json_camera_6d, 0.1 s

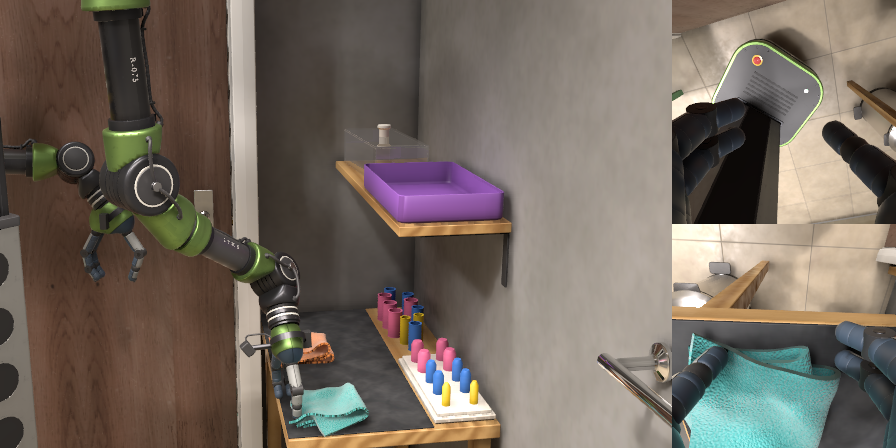R -86 330 1627, 4 96 26, -29 -24 93, 77, tips 0 -50 145, 12 44 146, -12 45 146. L -448 100 1765, 0 97 24, 98 5 -18, 56, tips 0 37 145, 12 -36 147, -12 -36 146. Base. Camera 1480, 0 -97 -24
{"right": {"position": [-0.086, 0.330, 1.627], "rotation": [-0.955, 0.116, -0.274, -0.294, -0.237, 0.926], "gripper": 0.077, "thumb": [0.000, -0.050, 0.145], "index": [0.012, 0.044, 0.146], "middle": [-0.012, 0.045, 0.146]}, "left": {"position": [-0.448, 0.100, 1.765], "rotation": [0.183, -0.240, 0.953, 0.983, 0.047, -0.177], "gripper": 0.056, "thumb": [0.000, 0.037, 0.145], "index": [0.012, -0.036, 0.147], "middle": [-0.012, -0.036, 0.146]}, "base": [0.000, 0.000, 0.000]}

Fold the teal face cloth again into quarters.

{"right": {"position": [-0.085, 0.322, 1.626], "rotation": [-0.955, 0.116, -0.274, -0.294, -0.239, 0.925], "gripper": 0.076, "thumb": [0.000, -0.048, 0.145], "index": [0.012, 0.045, 0.146], "middle": [-0.012, 0.045, 0.146]}, "left": {"position": [-0.448, 0.100, 1.765], "rotation": [0.183, -0.240, 0.953, 0.983, 0.047, -0.177], "gripper": 0.056, "thumb": [0.000, 0.037, 0.145], "index": [0.012, -0.036, 0.147], "middle": [-0.012, -0.036, 0.146]}, "base": [0.000, 0.000, 0.000]}
